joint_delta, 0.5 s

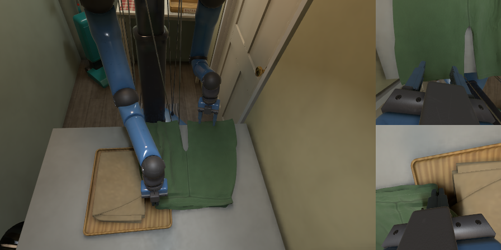R joints -8 31 66 -4 -84 18, 667 -153 67, 24 -5 -97, -18 -98 0, 5. L joints -11 -14 133 -3 -105 -20, 378 168 117, 26 0 -97, -49 -86 -13, 59. Torso joints 685. Base. Camera 888 -181 937, -51 25 -82, 30 95 10

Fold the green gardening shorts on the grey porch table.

R509496507493493531497 B492464542
